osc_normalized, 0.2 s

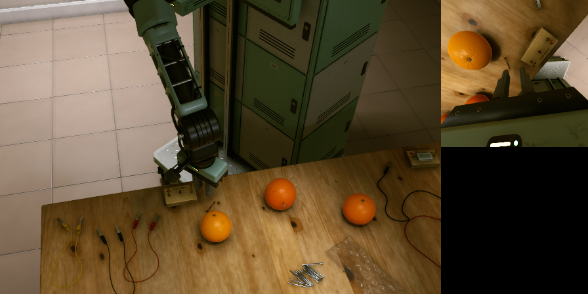R 613 385 71, -6 -2 -100, 19 -98 1, 22. Camera 1112 945 1065, -47 -47 -75, -72 69 1

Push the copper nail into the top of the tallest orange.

[0.000, 0.068, -0.094, -0.014, 0.065, 0.071, 0.60]
